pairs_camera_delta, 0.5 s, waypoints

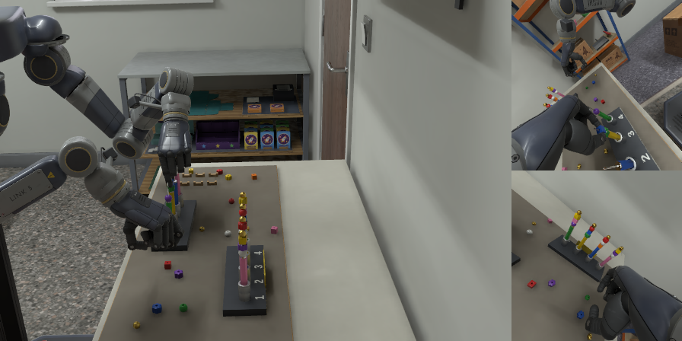R -194 156 1102, 2 92 40, 100 -3 0, 14, tips 17 26 106, 17 68 108, 7 44 74, -10 40 66, -21 39 59. L -203 22 1361, 2 92 39, 0 -39 92, 2, tips 16 -34 124, 16 -59 126, 6 -44 65, -10 -42 58, -22 -41 52. Base. Camera 1462, -3 -92 -39

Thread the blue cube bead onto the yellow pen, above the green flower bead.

R: thumb thumb_x=+0 thumb_y=+0 thumb_z=+0 middle middle_x=+0 middle_y=+0 middle_z=+0 ring ring_x=+0 ring_y=+0 ring_z=+0 little little_x=+0 little_y=+0 little_z=+0 | L: position x=+0 y=+0 z=+0 grip=+12 thumb thumb_x=+0 thumb_y=+10 thumb_z=+0 index index_x=-1 index_y=-10 index_z=+0 middle middle_x=+0 middle_y=+0 middle_z=+2 ring ring_x=+0 ring_y=+0 ring_z=+2 little little_x=+0 little_y=+0 little_z=+2 | base forward=+0 left=+0 turn_left=+0.0
